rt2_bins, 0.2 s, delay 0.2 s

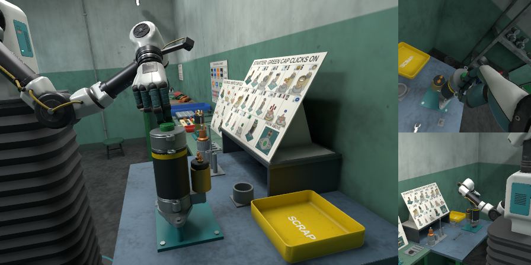R 486 -395 251, 8 -5 -100, -11 -99 4, 15, tips 15 32 124, 24 62 125, 6 62 125, -10 41 65, -22 40 59. Base. Camera 460 -960 361, 17 95 -25, 98 -20 -7

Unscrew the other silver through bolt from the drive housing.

0 128 128 128 128 128 128 218 128 130 128 128 128 128 128 128 128 128 128 128 128 128 128 128 128 128
